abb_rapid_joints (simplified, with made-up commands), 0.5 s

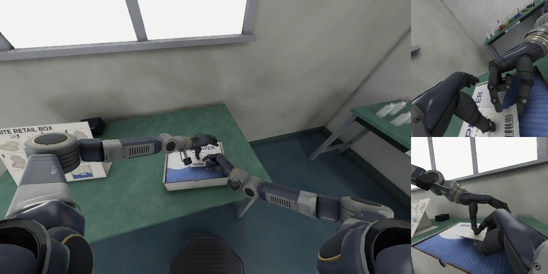R joints 59 51 -128 89 62 27 28, 459 3 873, 21 85 -48, 83 11 55, 8, tips 12 30 125, 16 62 125, 7 44 66, -10 41 60, -22 41 54. L joints 34 78 -115 85 99 -8 -21, 527 -9 880, 17 -30 -94, -48 80 -35, 96, tips 18 12 122, 21 -106 124, 4 -106 125, -13 -107 122, -28 -104 102. Torso joints 592. Base. Head 0 48. Camera 110 1 1452, 67 0 -74, 0 -100 0
T_ROB_R: MoveAbsJ [58.8,51.2,-127.6,88.9,61.9,27.1,28.3], v10, fine, tool0;
T_ROB_R: g_MoveTo 7.7;
T_ROB_R: Set_thumb [12.4,30.2,124.5];
T_ROB_R: Set_index [15.6,61.6,125.0];
T_ROB_R: Set_middle [6.8,44.3,66.2];
T_ROB_R: Set_ring [-9.7,40.7,59.8];
T_ROB_R: Set_little [-21.8,40.9,53.9];
T_ROB_L: MoveAbsJ [34.1,78.0,-114.6,85.3,98.9,-8.3,-20.9], v10, fine, tool0;
T_ROB_L: g_MoveTo 96.0;
T_ROB_L: Set_thumb [17.8,11.9,122.3];
T_ROB_L: Set_index [21.2,-106.1,124.1];
T_ROB_L: Set_middle [4.2,-106.5,125.2];
T_ROB_L: Set_ring [-12.6,-106.5,121.8];
T_ROB_L: Set_little [-28.1,-104.3,102.3];
Set_torso [592.3];
Set_base [0.0,0.0,0.0];
Set_head [0.0,48.1];

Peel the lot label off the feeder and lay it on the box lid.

T_ROB_R: MoveAbsJ [64.5,53.6,-132.6,93.1,60.7,28.9,28.5], v50, fine, tool0;
T_ROB_R: g_MoveTo 12.6;
T_ROB_R: Set_thumb [18.1,26.0,123.6];
T_ROB_R: Set_index [15.4,62.7,125.1];
T_ROB_R: Set_middle [5.8,44.0,70.8];
T_ROB_R: Set_ring [-9.7,40.3,65.1];
T_ROB_R: Set_little [-20.7,39.0,58.9];
T_ROB_L: MoveAbsJ [35.6,73.7,-113.1,84.8,98.8,-8.2,-26.2], v40, fine, tool0;
T_ROB_L: Set_thumb [8.6,6.6,123.1];
T_ROB_L: Set_index [21.6,-106.3,124.0];
T_ROB_L: Set_middle [4.3,-105.5,125.8];
T_ROB_L: Set_ring [-12.6,-106.7,121.7];
T_ROB_L: Set_little [-27.7,-104.5,101.9];
Set_base [0.1,0.0,0.0];
